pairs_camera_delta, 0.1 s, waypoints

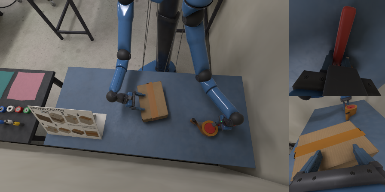R -9 44 992, 88 18 44, -3 94 -34, 94. L 532 209 1008, 5 35 94, 0 94 -35, 26. Base. Camera 1067, -6 -34 -94

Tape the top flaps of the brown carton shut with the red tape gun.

R: position x=+1 y=+2 z=+8 rotation rx=+0.4 ry=-0.4 rz=+0.4 | L: position x=+0 y=+1 z=+0 rotation rx=+0.1 ry=+0.1 rz=+0.0 grip=-26 | base forward=+0 left=+0 turn_left=+0.0
